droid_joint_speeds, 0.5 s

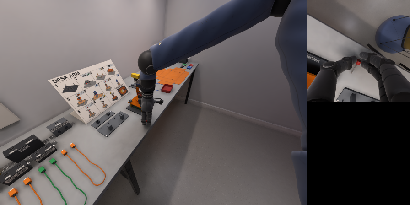R joints 124 14 -116 122 -56 20 17, 573 63 803, -3 4 -100, -100 1 3, 7, tips 0 -16 176, 15 11 177, -15 17 179. Torso joints 455. Base. Head 3 38. Camera 141 2 1283, 78 4 -62, 5 -100 0

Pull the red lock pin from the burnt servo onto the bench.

[0.00, 0.00, 0.00, 0.00, 0.00, 0.00, 0.00, 0.65, 0.000, -0.050, -0.002, 0.000, 0.037, 0.001, 0.000, 0.026, 0.000, 0.000, 0.000, 0.000, 0.000, 0.00, 0.00]
